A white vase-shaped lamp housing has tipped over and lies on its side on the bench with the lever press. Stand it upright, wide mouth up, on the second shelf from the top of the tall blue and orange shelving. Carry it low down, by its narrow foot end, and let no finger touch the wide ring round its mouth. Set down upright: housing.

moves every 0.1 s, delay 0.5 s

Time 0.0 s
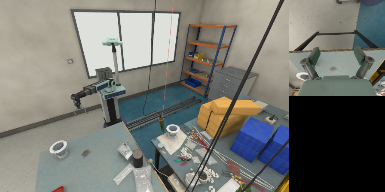C533 R310749545500600500587500550096e320695567

hold
R507500495
R519500487
R534500476
R547501467500499500500
R555501461499499499500
R559501458499498499500
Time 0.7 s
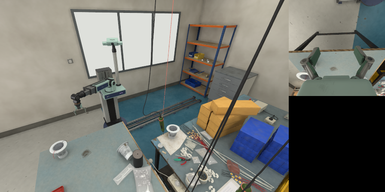C533 R310749545500600500587500550096e320695567

R561500457498498498500
R561500457498498498500
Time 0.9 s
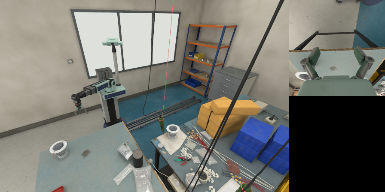C533 R313749542500600500587500550096e322695566

R561500457498497498500
R561501457498497498500
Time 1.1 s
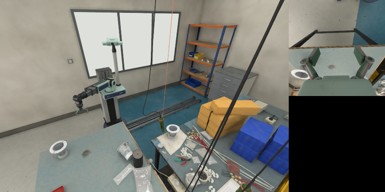C533 R320749537500600500586500550096e327695562

R562501457497496498500
R562501457497496498500
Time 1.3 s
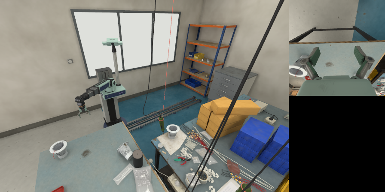C533 R330749530500600500586500551096e334695556

R562501458497496498500
R561501457497496497500
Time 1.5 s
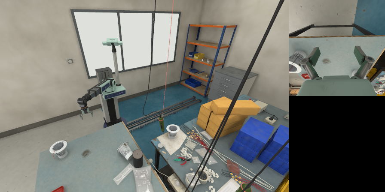C533 R337749525501600499585500552096e342695550

R561501457497496497500
R561500457497496497500
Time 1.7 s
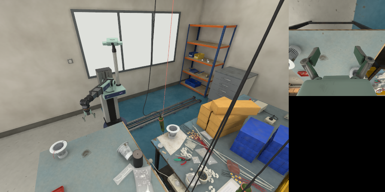C533 R349749516502600498584500554096e349695544

R561500457497496498500
R561500457497496498500
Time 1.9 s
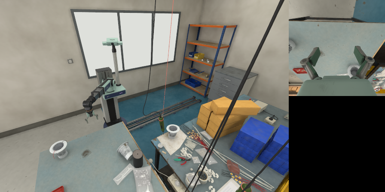C533 R359749509503600496583500556096e357695538

R561501457497496498500
R561501457497496497500
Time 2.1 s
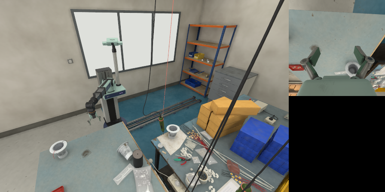C533 R368750502504600495582500557096e365695532

R562501457497496497500
R562500457497496497500
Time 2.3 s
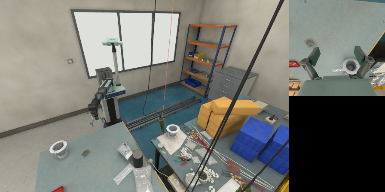C533 R378750495505600493581500559096e372695526

R561500457497496498500
R561500457498497498500
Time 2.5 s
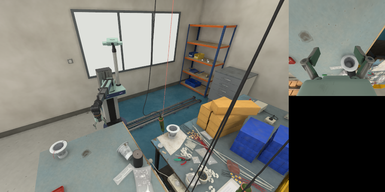C533 R388750488506599492579500561096e380695519

R561500457498497498500
R561501457498497498500
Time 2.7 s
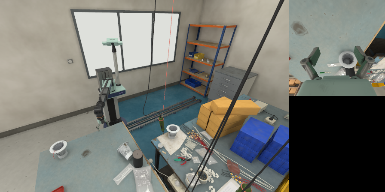C533 R395750483507599491578500562096e388695513

R561501458
R561501458498498499500
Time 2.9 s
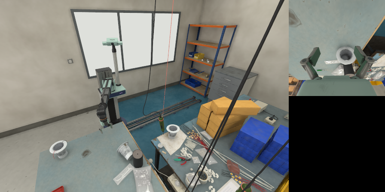C533 R407750474509599489577500564096e396695507

R561504457
R560508457499499499500
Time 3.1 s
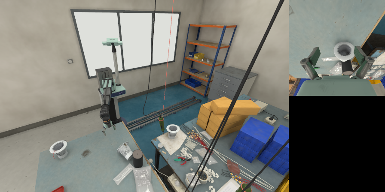C533 R414750469510599489576500566096e404695500

R557517459
R553527462
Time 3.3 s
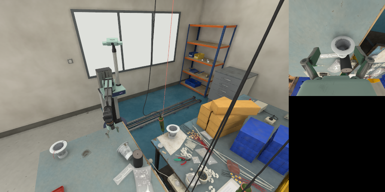C533 R426750461511599488574500567096e412696494

R543534469
R530535477
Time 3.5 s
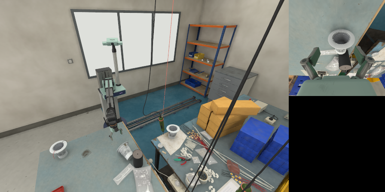C533 R433750456512598487574500568096e420696487

R517529487
R508518494
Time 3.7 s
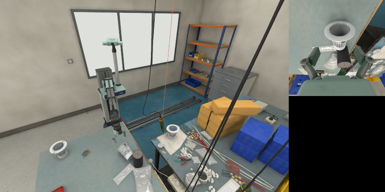C533 R445752447512598487573500568096e429696480

R503509497
hold
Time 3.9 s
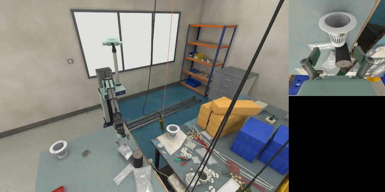C533 R452755442513598487573500568096e437700473

hold
hold
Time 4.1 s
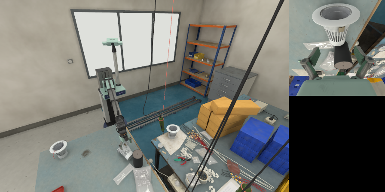C533 R458762437513598487573500568096e442705469

hold
hold
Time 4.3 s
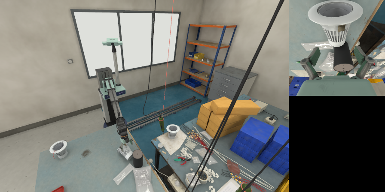C533 R460764436513598487573500568096e444708467

hold
R499516500
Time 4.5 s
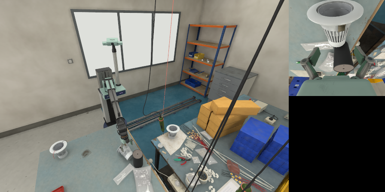C533 R460765436513598487573500568096e444709467

R499533500500499500500
R501548499
R503552497
R504548496
R504541495
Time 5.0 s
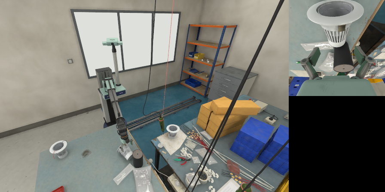C533 R460765436513598487573500568096e444709467

R503530496
R502519498
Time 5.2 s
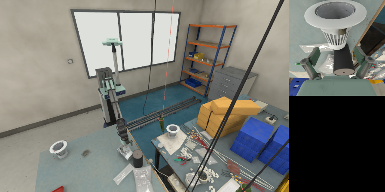C533 R460769436513598487573500568096e444713467

R501510499
hold
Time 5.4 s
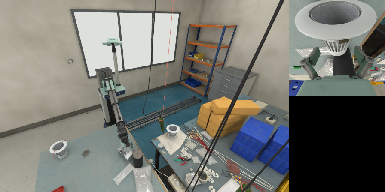C533 R460779435513598487573500569096e444720467

hold
R500500500500500500468
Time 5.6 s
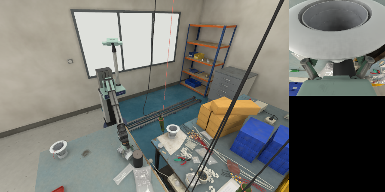C533 R461786435513598487573500569096e445726466

hold
hold
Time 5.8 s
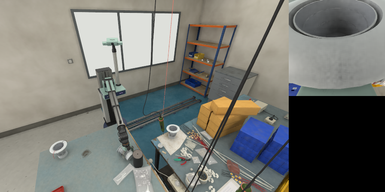C533 R461789434513598487573500569096e445730465

hold
hold
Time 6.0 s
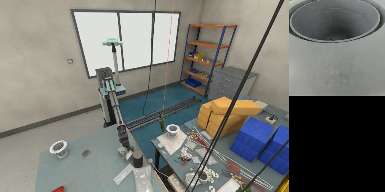C533 R461789434513598487573500569096e445731465

hold
hold
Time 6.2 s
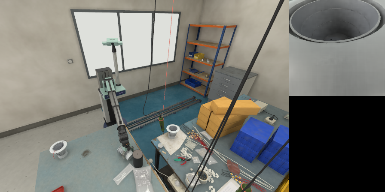C533 R461789434513598487573500569096e445731465

hold
R499491501
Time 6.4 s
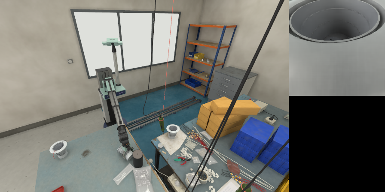C533 R461789434513598487573500569084e445731465

R498480503
R496462507500500501500
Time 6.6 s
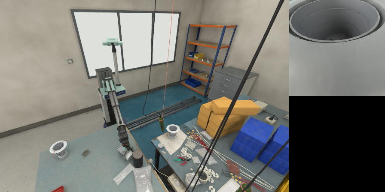C533 R461789434513598487573500569084e445731465

R495447511500499502500
R495436516499496504500
R496431521499492507500
R497431527499488511500
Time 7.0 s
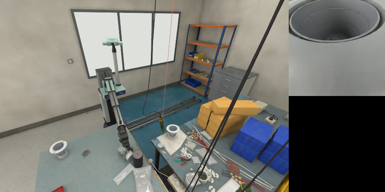C533 R461789434513598487573500569084e445731465

R499434531498485515500
R501438534498483517500
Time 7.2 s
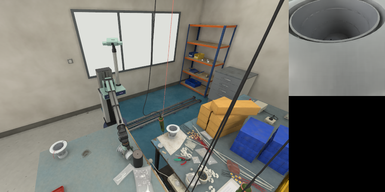C533 R461785435513598487573500569084e445727466

R503441537497482518500
R504444540498482518500
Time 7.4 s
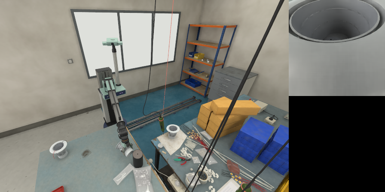C533 R460776437512598486572501570084e445718468

R507447542498482518500
R508449544498482518500
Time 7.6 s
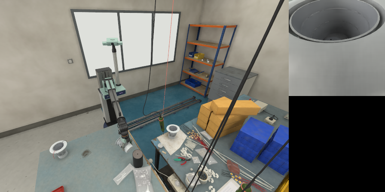C533 R459765441508599486567505574084e446708472

R509451546497482518500
R509451547497481518500
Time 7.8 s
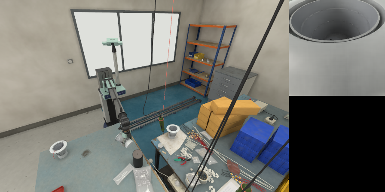C533 R459755446500599485560512579084e450699478

R509452548497481518500
R509452547498481518500
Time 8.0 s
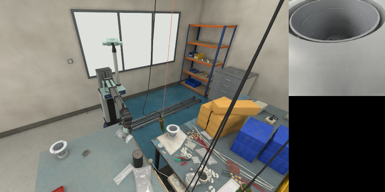C533 R460746452492598483550518585084e454692484

R509452546498482518500
R508449544498482518500
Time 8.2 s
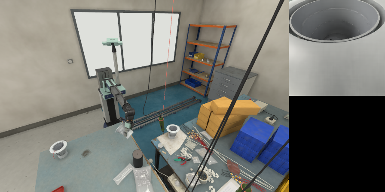C533 R461738459484597481539524589084e459685492

R508447542497482518500
R507444539497482518500
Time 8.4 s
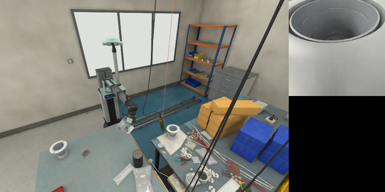C533 R463730466477595477527529592084e464680501

R505442536497482518500
R504440532497482518500
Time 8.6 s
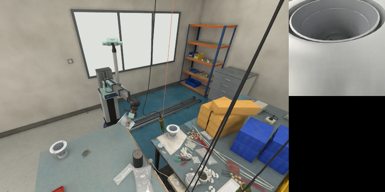C533 R464723474471592473514532594084e468675510

R502438528497482518500
R500436524497482518500
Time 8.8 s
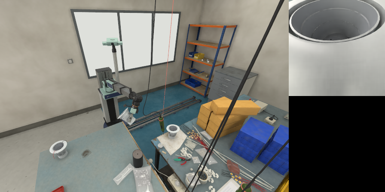C533 R466715481465588469501534594084e472670519

R499435520497482519500
R498433516497482519500
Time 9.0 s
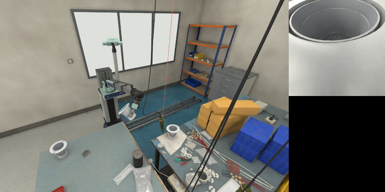C533 R467707487460584464488535593084e476665528

R497432512497481518500
R496432509497481518500
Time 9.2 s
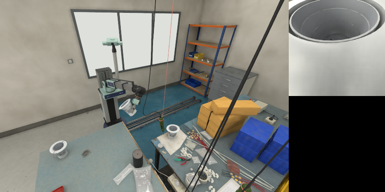C533 R468697492456579458476534591084e478659535

R495432508497481518500
R495432508497482518500
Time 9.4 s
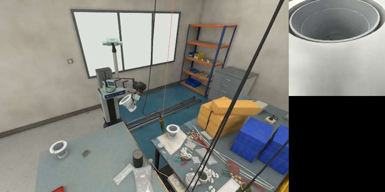C533 R468687496453574452463533587084e480653542

R496432508497482518500
R495431508497482518500
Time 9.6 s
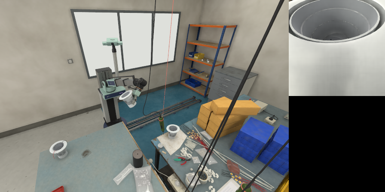C533 R468677499450568446451529582084e480647548

R495432507497482518500
R496437507497483517500
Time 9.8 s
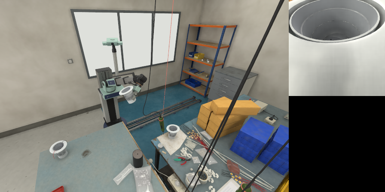C533 R467666501450563440440525576084e480640552

R497446506497486514500
R498463504498490510500
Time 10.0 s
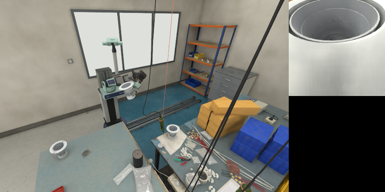C533 R467656502451557434430520569084e479634556

hold
hold
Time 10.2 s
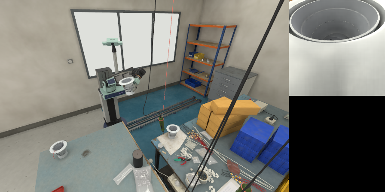C533 R466645503452551429422513561084e478627560

hold
hold
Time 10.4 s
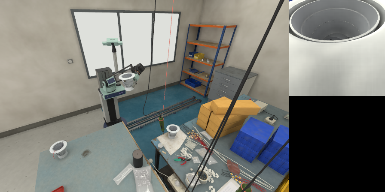C533 R465634504455546423416506553084e476621564

hold
B500501501
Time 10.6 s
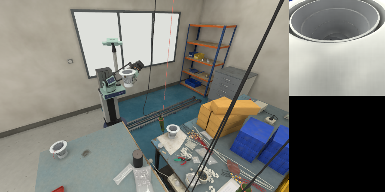C533 R465627505457542420412501547084e474616566

B500505503
B500510507
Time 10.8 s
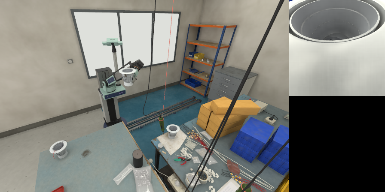C533 R465625505458541419411500546084e474615567

B500516512
B500522516
B501528519
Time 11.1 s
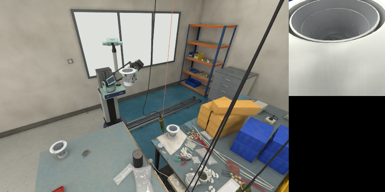C533 R465625505458541419411499546084e474615567

B501533522
B502538526
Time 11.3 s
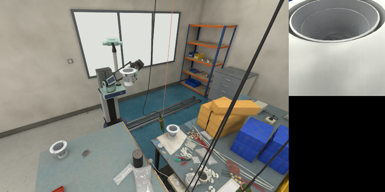C533 R467625506459541419411500545084e475615567

B503543530
B504548533
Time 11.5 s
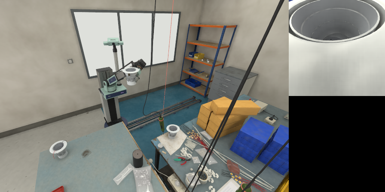C533 R473625510460541418410500543084e479615571

B506553535
B508557538
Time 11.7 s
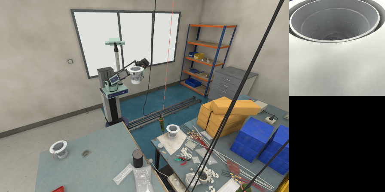C533 R484625516463541417409500541084e487615577

B509560540
B512563543
